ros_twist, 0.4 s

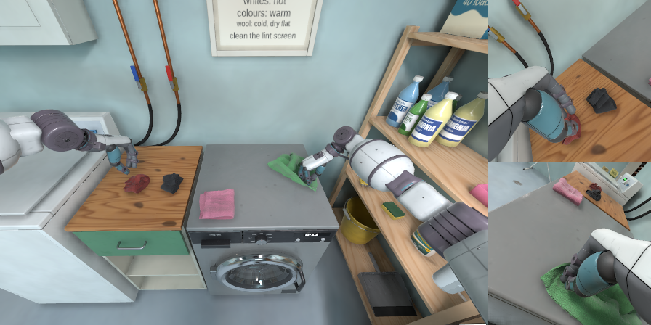R 788 -303 873, 0 0 -100, 0 100 0, 0, tips 18 52 153, 31 58 154, 6 61 155. L 692 430 1047, 1 0 -100, -99 17 -1, 14, tips 21 -41 153, 29 -76 155, 6 -76 155. Base. Head 0 40. Camera 161 0 1516, 76 0 -64, 0 -100 0

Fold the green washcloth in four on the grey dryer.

right_twist: {linear: {x: -0.059, y: -0.049, z: 0.001}, angular: {x: 0.00, y: 0.00, z: 0.00}}
right_gripper: {position: 0.000}
right_thumb: {thumb_x: 0.000, thumb_y: 0.000, thumb_z: 0.000}
right_index: {index_x: 0.000, index_y: 0.000, index_z: 0.000}
right_middle: {middle_x: 0.000, middle_y: 0.000, middle_z: 0.000}
left_twist: {linear: {x: 0.000, y: 0.000, z: 0.000}, angular: {x: 0.00, y: 0.00, z: 0.00}}
left_gripper: {position: 0.014}
left_thumb: {thumb_x: 0.000, thumb_y: 0.000, thumb_z: 0.000}
left_index: {index_x: 0.000, index_y: 0.000, index_z: 0.000}
left_middle: {middle_x: 0.000, middle_y: 0.000, middle_z: 0.000}
cmd_vel: {linear: {x: 0.000, y: 0.000}, angular: {z: 0.000}}
head: {pan: 0.00, tilt: 0.00}
